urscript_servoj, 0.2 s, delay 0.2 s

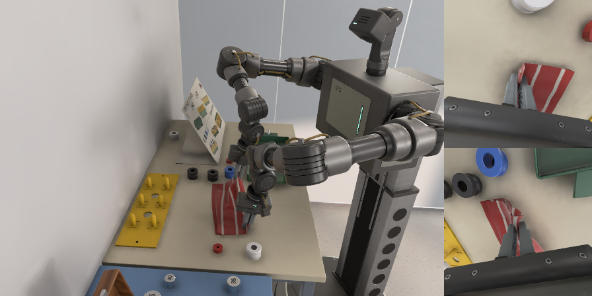R joints 101 14 -117 119 -70 -12 -59, 464 -134 75, 20 -6 -98, -93 30 -21, 7. L joints 91 10 -115 104 -62 -16 76, 499 75 16, 20 -5 -98, 95 -25 21, 4. Torso joints 767. Base. Camera 829 931 838, -24 -84 -49, -96 27 0
servoj([1.7632, 0.2398, -2.0386, 2.0734, -1.2151, -0.2139, -1.0310]) # right
rq_move(238) # right
servoj([1.5921, 0.1828, -2.0152, 1.8088, -1.0866, -0.2829, 1.3346]) # left
rq_move(245) # left
set_torso([0.767])
set_base([0.000, 0.000, 0.0000])

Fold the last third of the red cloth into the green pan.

rq_move(243) # right
servoj([1.6642, 0.2086, -1.9709, 1.8032, -1.1088, -0.1976, 1.2707]) # left
rq_move(251) # left
set_base([0.000, 0.000, 0.0001])
